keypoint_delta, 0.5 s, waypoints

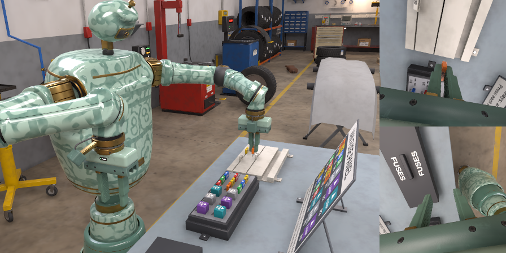R -180 397 679, -1 100 1, -92 -1 39, 40. L 225 492 1177, 0 100 1, 90 0 -44, 7. Base. Camera 618, -1 32 95, 100 3 0

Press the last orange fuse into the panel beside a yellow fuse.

R500500500500500500500500500 L471527415495500502507500496 B500500500
